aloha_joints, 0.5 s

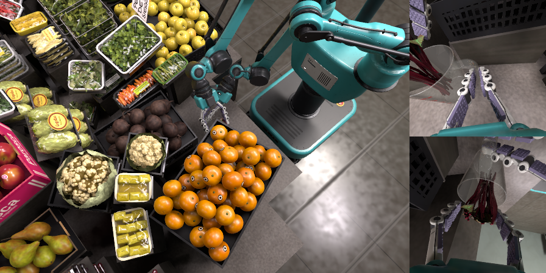R joints 8 59 149 40 89 -93, 626 -93 674, 11 64 -76, -99 10 -5, 79. L joints -47 79 162 -53 62 70, 621 -186 589, 84 14 -53, 16 -99 -1, 10. Torso joints 22. Camera 934 247 1737, -21 -30 -93, -77 63 -3
[-0.816, 1.373, 2.828, -0.930, 1.079, 1.222, 0.09, 0.132, 1.026, 2.597, 0.701, 1.548, -1.626, 0.68, 0.022]

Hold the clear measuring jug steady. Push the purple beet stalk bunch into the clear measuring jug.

[-0.816, 1.375, 2.829, -0.930, 1.078, 1.229, 0.06, 0.132, 1.109, 2.646, 0.697, 1.549, -1.625, 0.60, 0.022]
